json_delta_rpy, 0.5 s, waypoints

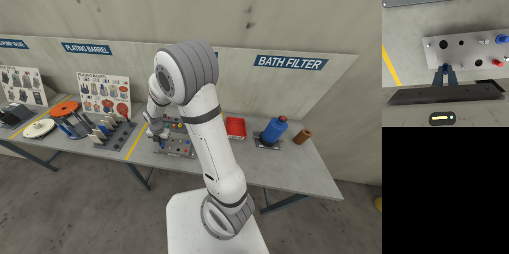R 445 221 80, -1 0 -100, -37 -93 0, 11. Camera 1 135 694, 66 -13 -74, -19 -98 0

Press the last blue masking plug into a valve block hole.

{"arm": {"position": {"x": -1.0, "y": -0.3, "z": -29.0}, "grip": 0.00}}
